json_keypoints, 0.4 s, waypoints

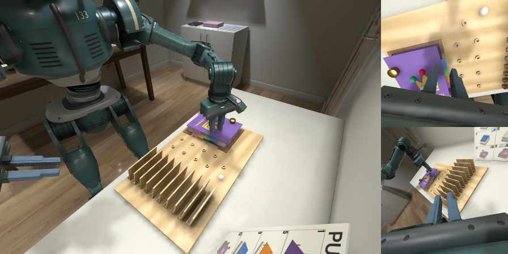R 415 -164 236, 26 87 -42, 80 -43 -41, 12. L 459 289 105, -1 0 -100, -25 -97 0, 24. Base. Camera 777 -105 522, -59 50 -63, 66 75 -2
{"right": {"points": [384.2, -268.2, 286.4, 401.9, -156.8, 242.5, 428.0, -170.9, 229.4]}, "left": {"points": [459.8, 288.1, 224.8, 453.2, 267.5, 104.8, 464.1, 309.7, 104.8]}, "base": [0.0, 0.0, 0.000]}

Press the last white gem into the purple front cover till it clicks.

{"right": {"points": [384.1, -268.3, 286.3, 401.8, -156.9, 242.5, 427.9, -170.9, 229.3]}, "left": {"points": [572.5, 198.2, 207.7, 563.7, 177.1, 87.9, 578.1, 218.3, 87.6]}, "base": [-0.1, -0.1, 0.000]}
